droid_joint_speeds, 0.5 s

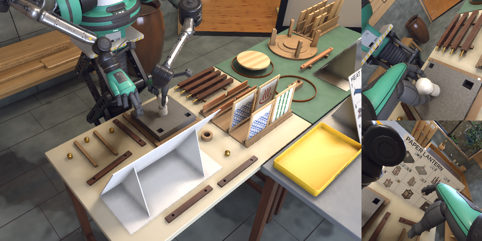R joints -34 131 24 128 59 -43 87, 453 -209 236, 0 0 -100, 100 0 0, 96, tips 15 -12 123, 24 105 124, 6 106 125, -10 40 66, -21 39 59. L joints 83 2 -102 65 108 -104 -142, 387 -14 124, 0 -1 -100, 89 -45 1, 42, tips 14 -20 126, 27 -78 126, 2 -76 125, -10 -41 66, -22 -39 60. Torso joints 322. Base. Camera 1241 -667 980, -55 49 -67, 66 75 1

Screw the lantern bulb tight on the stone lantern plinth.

[0.01, -0.01, 0.00, 0.01, 0.00, 0.00, 0.00, 0.00, 0.000, 0.000, 0.000, 0.000, 0.000, 0.000, 0.000, 0.000, 0.000, 0.000, 0.000, 0.000, 0.000, 0.000, 0.000, -0.11, 0.68, 0.19, 0.54, 0.28, 0.96, 1.68, 0.35, 0.002, 0.020, -0.004, -0.004, -0.015, -0.002, 0.006, -0.023, 0.001, 0.000, 0.000, 0.000, 0.000, 0.000, 0.000, -0.001, 0.000, 0.000, 0.000]
